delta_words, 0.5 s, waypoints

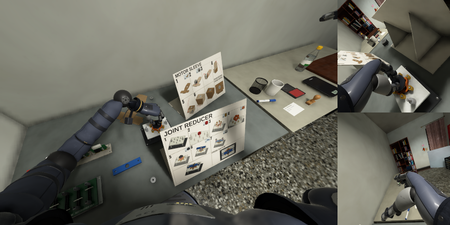R 441 70 372, -1 40 92, 94 -31 14, 96, tips 15 -12 123, 21 106 124, 4 106 125, -13 107 122, -28 104 102. L -67 545 363, 10 100 2, -98 10 -15, 9, tips 15 -34 124, 24 -57 126, 6 -59 125, -10 -43 56, -22 -42 51. Base. Camera 654, 0 79 62, 100 0 0

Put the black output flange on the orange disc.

R right 0 L left 2 down 5 tipnear 1 cw 3 close 9t502484495i498508497m500507497r500500500l500500500 B500500500
